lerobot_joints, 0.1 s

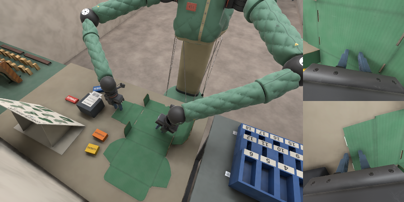R joints 74 50 -98 97 -100 68 -131, 770 -282 14, 0 8 -100, 0 100 8, 30. L joints 80 32 -106 90 96 -49 53, 803 30 21, 0 -40 -92, 0 92 -40, 29. Torso joints 749. Base. Camera 1186 187 781, -56 -30 -77, -43 90 -3
{"right_j1.pos": 74.4, "right_j2.pos": 50.1, "right_j3.pos": -98.0, "right_j4.pos": 96.9, "right_j5.pos": -100.2, "right_j6.pos": 67.9, "right_j7.pos": -131.1, "right_grip.pos": 27, "left_j1.pos": 80.1, "left_j2.pos": 32.1, "left_j3.pos": -106.5, "left_j4.pos": 90.0, "left_j5.pos": 95.7, "left_j6.pos": -48.6, "left_j7.pos": 52.7, "left_grip.pos": 27, "t1.pos": 749.3, "forward.pos": 0.0, "left.pos": 0.0, "turn_left.pos": 0.0}

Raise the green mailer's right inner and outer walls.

{"right_j1.pos": 74.2, "right_j2.pos": 49.9, "right_j3.pos": -98.0, "right_j4.pos": 96.8, "right_j5.pos": -100.1, "right_j6.pos": 67.7, "right_j7.pos": -131.0, "right_grip.pos": 28, "left_j1.pos": 79.4, "left_j2.pos": 31.9, "left_j3.pos": -106.4, "left_j4.pos": 89.5, "left_j5.pos": 96.0, "left_j6.pos": -48.0, "left_j7.pos": 52.0, "left_grip.pos": 27, "t1.pos": 748.2, "forward.pos": 0.0, "left.pos": 0.0, "turn_left.pos": 0.0}
